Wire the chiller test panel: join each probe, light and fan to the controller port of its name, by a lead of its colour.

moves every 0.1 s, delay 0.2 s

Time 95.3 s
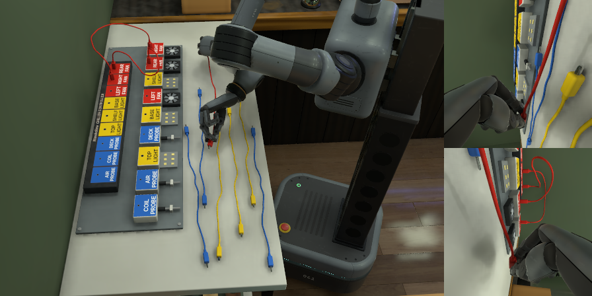C548 R487750595486560579402481497000t515539624i525560627m506544622r486544556e550645581 L493749485495560420598519508000t513461625i524442627m506455622r486457556e507657469

R500501500
R500506500
R500512500 Lt507465483i498527489m500509494
R500515500e491513506 Lt506471488i498524491m500507496
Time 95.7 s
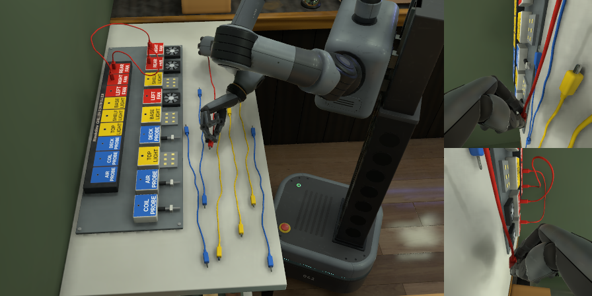C548 R487751595486560579402481497000t515539624i525560627m506545622r486544556e550646580 L493749485495561421598518508000t514461625i524441627m506455622r486457555e507657469

R500515500e490515513
R500512501e492512510 Lt506470488r500500501
R500508501t503518493i499484495m500497498
R500504500t501506498i500495498m500499499 L500500500
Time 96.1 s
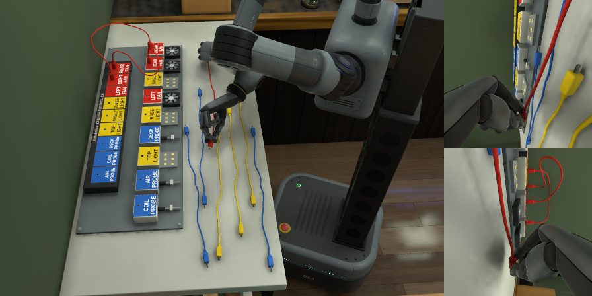C548 R487757595486560579402481497000t515539624i525560627m506545622r486544556e546651584 L493749485495561421598518508000t514461625i524441627m506454622r486457555e507657469

Rt500499500i500501500m500501500
Rt500499500i500501500
Rt499498500i500501500m500502500
Rt499498500i500501500m500503501
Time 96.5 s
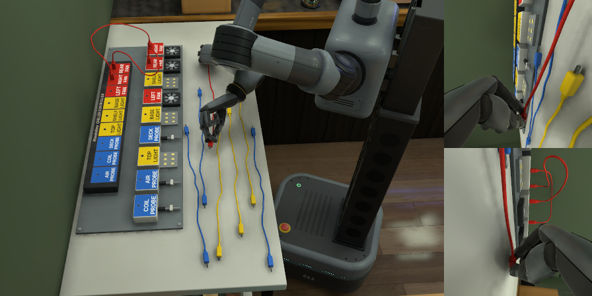C548 R487758595486560579402481497000t516537624i525562627m506545622r486544556e545652584 L493749485495561421598518508000t514462625i524441627m506455622r486457556e507657469

Rt499495500i500504499m500509501r500499502
Rt500492499i501506498m500515502r500498505
Rt501489499i501508498m500519502r500497506
Rt501492499i500504498r500498507
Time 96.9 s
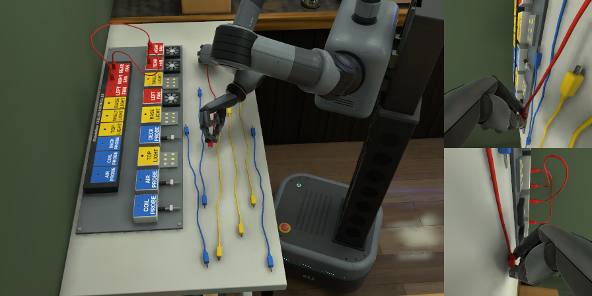C548 R487758595486560579402481497008t515533624i525564627m506551623r486543557e545652584 L493749485495561421598518508000t514462625i524441627m506455622r486457556e507657469

Rt501496500r500499505
Rm500503500r500500504
Ri500499500
hold
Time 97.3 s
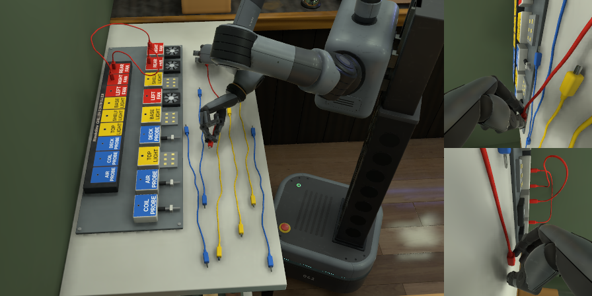C548 R487758595486560579402481497028t517525624i526569625m506568624r487540566e545652584 L493749485495561421598518508000t514462625i524441627m506455622r486457556e507657469

hold
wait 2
R500495500
R500490500t500504500i500497500m500498500
R500486500t500506499i500498500
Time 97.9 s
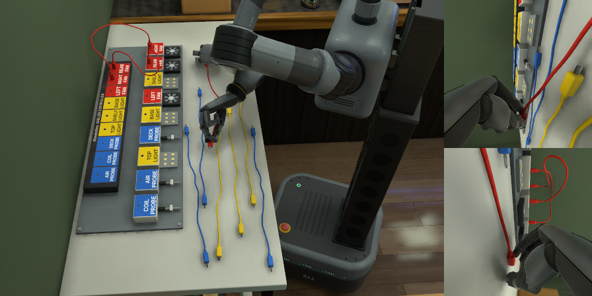C548 R487758595486560579402481497028t517525624i525568625m506569624r487540567e546652584 L493749485495561421598518508000t514462625i524441627m506455622r486457556e507657469

R501486500t502519495i499491498m500492498r500500498
R501491500t500501500i500499500m500499500r500500501
Rt501511497i500494498m500494498r500500499
Rt499492502i500502501m500501501r500500501
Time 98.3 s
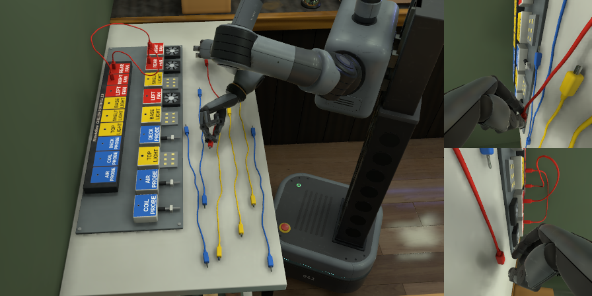C548 R487753595486560579402481497010t518537621i525562624m506563623r487540566e548647584 L493749485495561421598518508000t514462625i524441627m506455622r486457556e507657469

hold
R500500499t499492502
R500501495
R499502492
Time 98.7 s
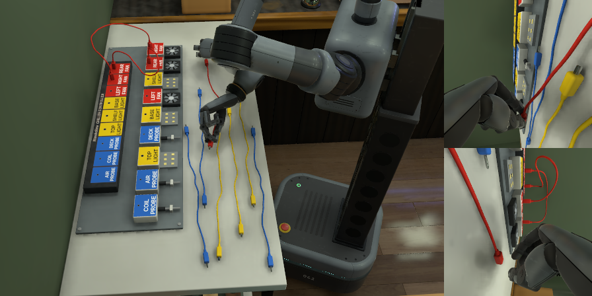C548 R487753595486560579402481497017t517530623i525564625m506564624r487540567e548647584 L493749485495561421598518508000t514462625i524441627m506455622r486457556e507657469

R499505489
R499508489
R499510492e494511498
R500511496e494511504
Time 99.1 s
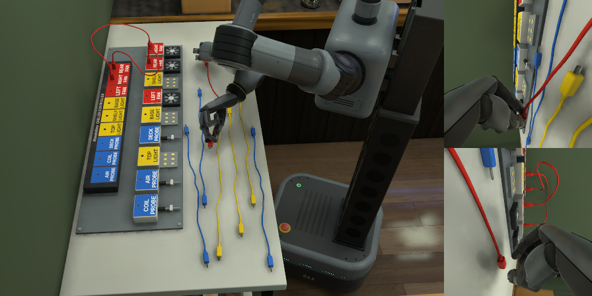C548 R487755591486560579402481497019t517529624i525564625m506564624r487540567e547650582 L493749485495561421598518508000t514462625i524441627m506455622r486457556e507657469

R500510498e494511507
R500507500t500503500i500497500m500498500e495509507
R500504500t500505500i500495500m500496500e497506505
R500502500t500505500i500495500m500495500
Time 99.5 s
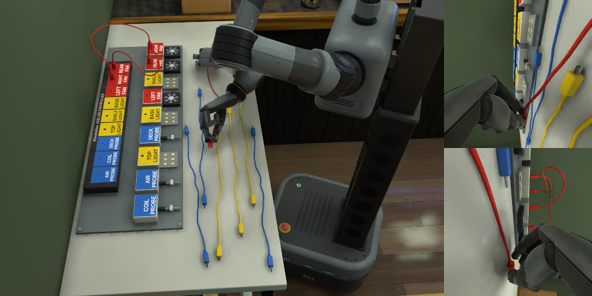C548 R486759590486560579402481497018t517530624i525564625m506564624r487540567e544654584 L493749485495561421598518508000t514462625i524441627m506455622r486457556e507657469

Rt500505500i499494500m500495500
Rt500505500i499493499m500495500
Rt500501500m500495500
Rt500499500i500497499m500495500
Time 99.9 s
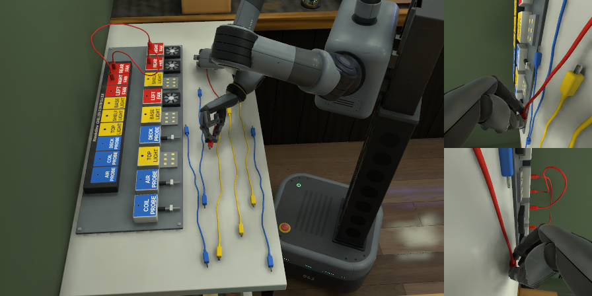C548 R486759590486560579402480497008t516535624i525561626m506558624r487540567e544655585 L493749485495561421598518508000t514462625i524441627m506455622r486457556e507657469

Rm500495500
Rt501507498i500495498m500500499
Rt501511497i499492498m500499498r500500497
Rt501513496i499491497m500498498
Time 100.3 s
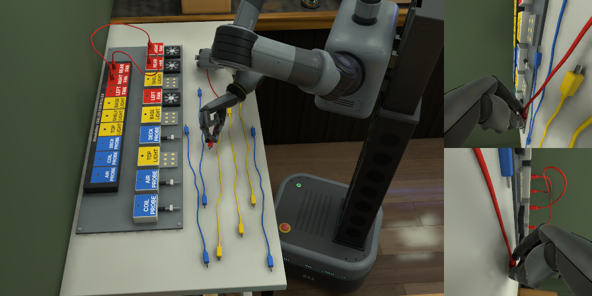C548 R486759590486560579402480497006t516534624i525560625m506553624r487540567e544655585 L493749485495561421598518508000t514462625i524441627m506455622r486457556e507657469

R501500500t502511497m500498499r500500497
R501497501r500500497
R501492500i499490497r500500497
R501486500t502506498i499492497m500501500r500500497 Lt505470487i498523491
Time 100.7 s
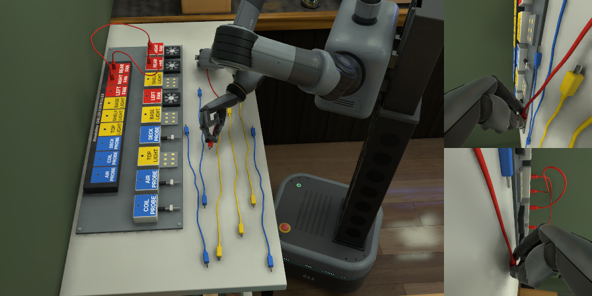C548 R486759590486560579402481497002t516537623i525560625m506552623r487540563e544654585 L493749485495561421598518508000t514462625i524441627m506455622r486457556e507657469

R501482500r500500497
R500481500
R500488500t502505499i499494498m500502501r500501498 Lt505467486i498524491m500508495
Rr500502500 Lt506463482i498527489m500510493
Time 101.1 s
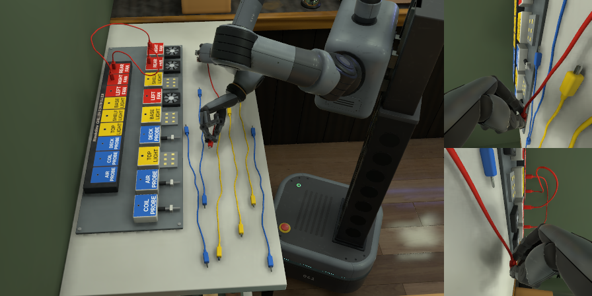C548 R487753590486560579402481497003t515536623i525559625m506552623r487540559e547651586 L493749485495561421598518508000t514462625i524441627m506454622r486457556e507657469

Rt503505499r500501501 Lt507458478i497530487m500512492
hold
hold
hold
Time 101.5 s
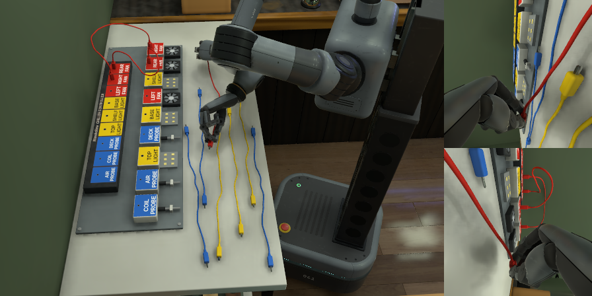C548 R486751590486560579402481497005t516535624i525559625m506554624r487542559e548648587 L493749485495561421598518508000t513461625i524441627m506454622r486457556e507657469

R497492498496501500500 L494491504504499500500
R493483496491502500500t502511497i499492498m500498499r500500501 L487482508509498500500t507460480i498529488
R491475494486503500500t503518494i499489496m500494497 L481475512514497501500
R489471493483503500500t503521492i499486495m500493496r500500499 L476471515516497501500t507462481i498528488m500511493
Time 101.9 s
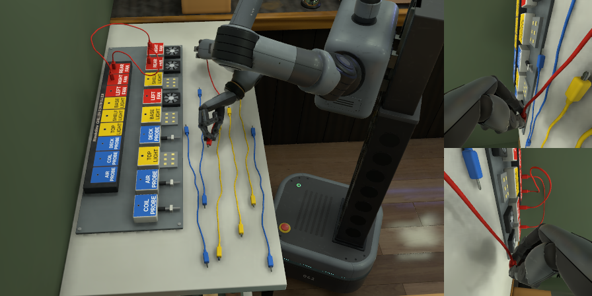C548 R485748589487565575402481500005t516535624i525559625m506554623r487542560e550646589 L490746487497565424598518511000t513461625i524442627m506454622r486457556e510654465

R487470494482503500500r500501497 L471470518517496501500i498527489
R486471493481504500500t505523490i499482493m500496498 L468471519518496500500t507462482
R485473492481504500500t506526488i498480492m500494497 L467472520518497500500m500510494
R484474491482503500500t506527487i498479491r500500499 L466473521518497501500e508497489
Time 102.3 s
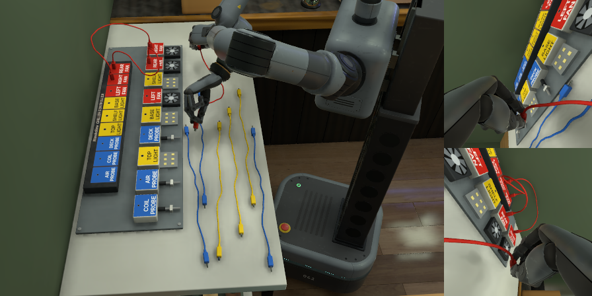C548 R480736585491582556402482510000t515539623i525560626m506548620r486543558e558640601 L479734495500582443597514521000t513461625i524442627m506454622r486457556e517651453

R483476490482503500500i498478491m500494497 L466475523518496501500e504498496
R481477489482503500500t507527488 L465477525518496501500t508459479i498529488m500512492
R480479488482503500500 L465479526518496501500t509455475i497531486m500514491
R479480487482504500500 L464480527518497501500t510452472i497533485m500516490
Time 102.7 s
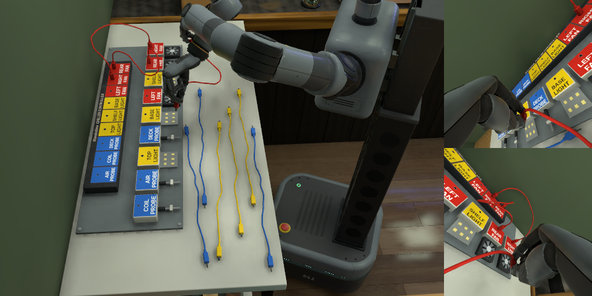C548 R473726580493594533403486519000t515539622i525560626m506547620r486543557e561641610 L464724505502594467595509530000t513461625i524442627m506454622r486457556e519650451

R478481485481504500500 L463482528518497501500
R477483485481503500500t507529486i498476490m500493496 L463484530518496501500i497532485
R477486485482503500500t508533483i498473488m500491495 L462487531519496500500m500515489e489504516
R477489485482503500500t509536480i498471487m500489494 L462489532518496500500
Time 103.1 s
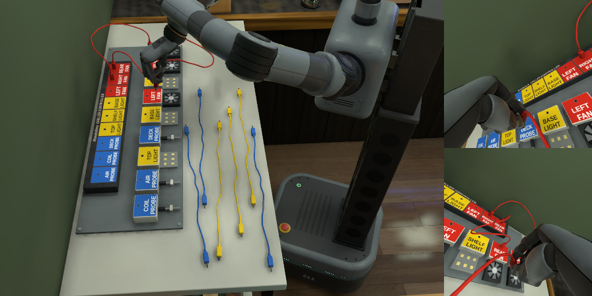C548 R463718573495600506404493527000t515540623i525560626m506547620r486543557e559646615 L448717518502600493593501537000t513461625i524443627m506455622r486457556e515652455

R477492483482503500500t509538478i498471486m500489493 L461492531518496501500
R476495482482504500500i498470486m500489493 L461497531518497501500
R475500480482504500500t510539478m500489493 L460502531518497501500
R475505478483503501500 L460507530518496501500
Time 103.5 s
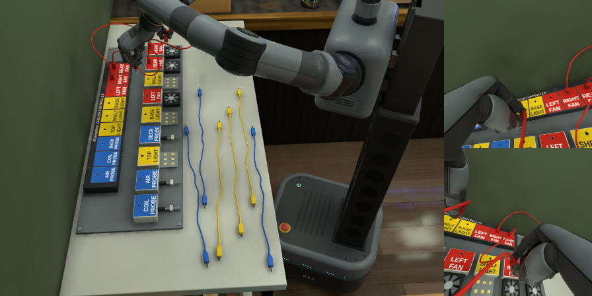C548 R453714565495598480406502533000t515540623i525560626m506546620r486543557e554653615 L431713532501598520591491541000t513461625i524442627m506455622r486457556e509656464

R477515475483503501500 L461517525518496501500
R479523472483504500500i497468485m500488493 L464526519518496501500
R483533470485503500500 L472536507515497501500
R488538470488502501500 L480542497512497501500
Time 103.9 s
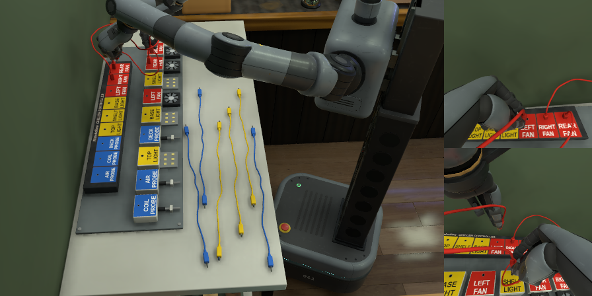C548 R443720553494590457407511536000t515540623i525561626m506546621r486543557e546665612 L414719544499590544589481542000t513461625i524442627m506455622r486457556e503667472

R494538476491502501500 L489541490509498500500
R498533482494501500500e493515490 L496536490506499500500
R500527488497501500500t510537480i498469485m500489493e495512492 L499529491504499501500t511454474i497531486m500514490
R501520493t508531486i498472488m500492496r500501499e496510495 L500522494t509460480i498527488m500511493r500500499
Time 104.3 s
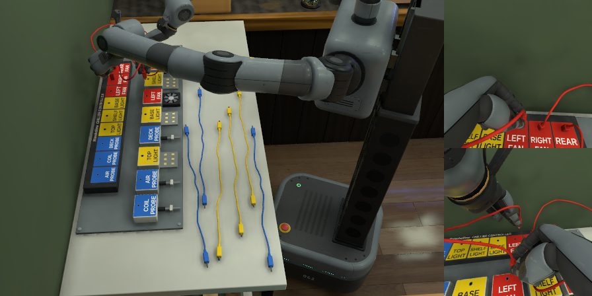C548 R440733543492583445408516536000t515540623i525560626m506546621r486543557e542674608 L408734542497583555587475542000t513461625i524442627m506455622r486457556e500676471

R501515496t507524490i498476490m500496497r500501498e498508498 L500516496t508462482i498526489m500510494
R500510499t507519493i498479492m500498499e499504498 L501510499
R500505500499500500500 L501505500
Rr500500501
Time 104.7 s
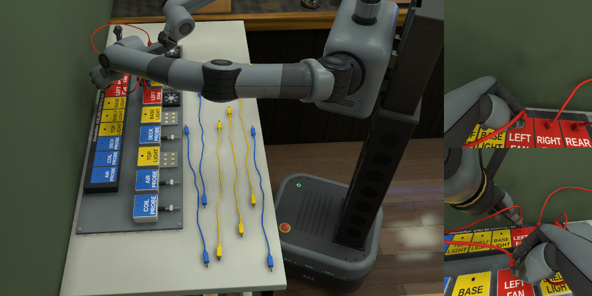C548 R440742540492582444408516537000t516539624i525560626m506546621r486543555e540679605 L408743539496582557587475542000t513462625i524442627m506455622r486457556e500681468

hold
R501499500
hold
hold
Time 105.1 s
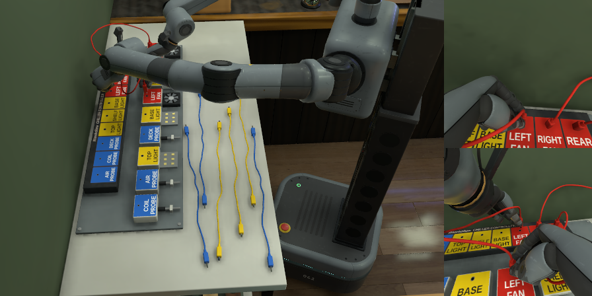C548 R440742540492582443408516537000t516538624i525560626m506546621r486543556e540679606 L408743539496582557587475542000t513462625i524442627m506455622r486457555e500681468

R501501500500500502500 L501501500499500500500
R501503500500500505500 L501503499497500501500
R502504500500500505500 L501504500496500501500
R502505500500500503500 L501505500
R501505500500500502500t503523491i499482494 L501505500
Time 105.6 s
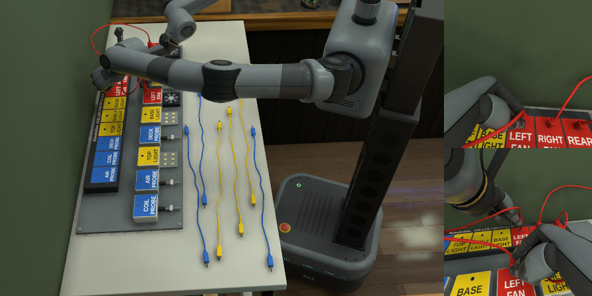C548 R440743540488581443408512537000t516538624i525560626m506546621r486543556e540678606 L408744539495584555588477543000t513462625i524442627m506455622r486457555e500680469

R500505500 L501505499499500500500
R500504500 L500504499
R500504501 L500504500
R500506501t505526489i498479492m500495497 L500505500t507467486i498524491m500508495e500499502
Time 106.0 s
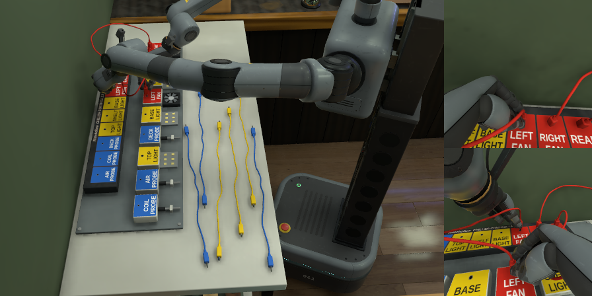C548 R440745540486581443407510537000t515539624i525560627m506546621r486543556e540678606 L408746539495585553588478543000t513462625i524442627m506455622r486457555e500681469

R500508500t505530486i498477491m500493496 L500507500t506471488i498521492m500506496
Rt506534483i498475490m500491495 Lt507467486i498524491m500508495r500500501
Rt507538480i498473488m500489493 Lt508462482i498526490m500510494
Rt508541476i498470486m500488492 Lt509457478i498527488m500512492
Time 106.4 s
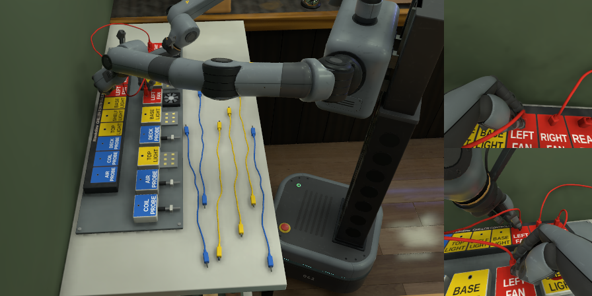C548 R440746540486581443407509537000t515539623i525560627m506546621r486544556e540679606 L409747539494585553588479543000t513463625i524443627m506455622r486457555e500680470

Rt508542474i497469485m500487491 Lt510454475i498529487m500513491
Lt511451471i497532485m500515489
Rt509542475
hold
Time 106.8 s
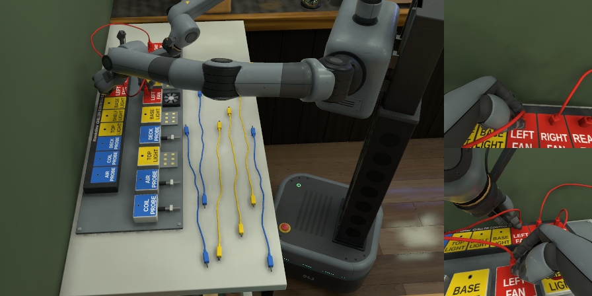C548 R440746540486581443407510537000t515540623i525560627m506545621r486543556e540679606 L409747539494585553588479543000t513462625i524442627m506455622r486457556e500681470

L499505501
R500507499 L498506500
R500509499 L498507500
R500511499 L499510500
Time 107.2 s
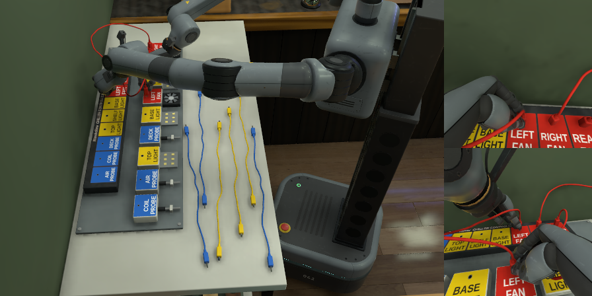C548 R440746540486581443407509537000t515541623i525561627m506545621r486544556e540679606 L409747539494584553588479543000t513462625i524442627m506455622r486457556e500681470

R500513500 L500513501
R501516500 L500515500
R501518499500503498500 L500517501500497499500
R502520498501508498500 L501516501500492499500
